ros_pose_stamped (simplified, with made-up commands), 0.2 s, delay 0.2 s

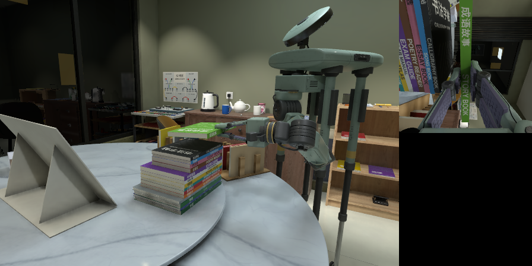R 774 265 218, 53 -85 -7, 4 -5 100, 15. Base. Camera 1203 956 379, -44 -88 -21, -90 45 1
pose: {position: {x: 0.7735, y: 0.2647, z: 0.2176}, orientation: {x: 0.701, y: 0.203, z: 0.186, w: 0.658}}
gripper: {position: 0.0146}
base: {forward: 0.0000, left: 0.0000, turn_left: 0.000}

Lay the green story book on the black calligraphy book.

pose: {position: {x: 0.8010, y: 0.2764, z: 0.1927}, orientation: {x: 0.685, y: 0.199, z: 0.194, w: 0.673}}
gripper: {position: 0.0000}
base: {forward: 0.0000, left: 0.0001, turn_left: 0.000}
